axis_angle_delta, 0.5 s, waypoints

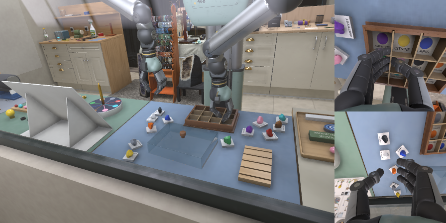R 371 -216 962, 1 0 -100, 0 100 0, 30, tips 0 -24 145, 23 23 147, 0 23 147, -23 23 147. L 312 82 832, 0 11 -99, 0 -99 -11, 0, tips 0 9 144, 23 -6 146, 0 -6 146, -23 -6 147. Base. Camera 1168 245 1310, -80 -40 -45, -41 91 -9

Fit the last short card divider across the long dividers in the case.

right position: -0.5 -0.1 -0.7; rotation: 0.00 0.03 1.00 9.8; gripper: 3.4; thumb: 0.0 -0.2 0.0; index: 0.0 0.2 0.0; middle: 0.0 0.2 0.0; ring: 0.0 0.2 0.0
left position: 0.0 0.0 -0.1; rotation: -0.80 -0.52 0.32 0.1; gripper: 0.0; thumb: 0.0 -0.1 -0.1; index: 0.0 0.0 0.0; middle: 0.0 0.0 0.0; ring: 0.0 0.0 -0.1
base: 0.0 0.0 0.0
